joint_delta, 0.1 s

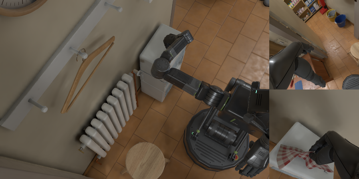R joints 148 80 52 106 -57 -84 -103, -213 -636 842, 0 0 -100, -2 -100 0, 0, tips 16 38 124, 21 50 126, 2 46 125, -13 47 122, -28 49 109. L joints 169 -9 -103 28 126 -115 41, 357 -27 1394, -9 0 -100, -100 0 9, 96, tips 15 12 123, 21 -106 124, 4 -106 125, -13 -107 122, -28 -104 102. Torso joints 191. Camera 661 -285 2447, -28 -22 -93, -52 85 -5

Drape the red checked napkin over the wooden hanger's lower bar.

R452457465561483419521500t503527488i497482492m502493496r500501500l500500500 L500501500502500501501500
